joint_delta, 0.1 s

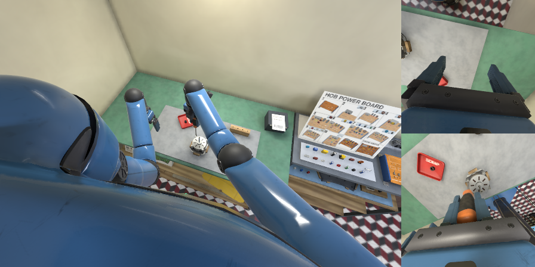R joints -48 51 43 0 -93 -120, 495 248 223, 0 -1 -100, -20 -98 1, 30. L joints 40 11 99 0 -110 -34, 400 480 165, 0 0 -100, -10 99 0, 94. Torso joints 803. Base. Head 25 60. Camera 90 28 912, 45 21 -87, 43 -90 0

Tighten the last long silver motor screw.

R500500494501505785494 L500501499500500500500 B500500500 E499500
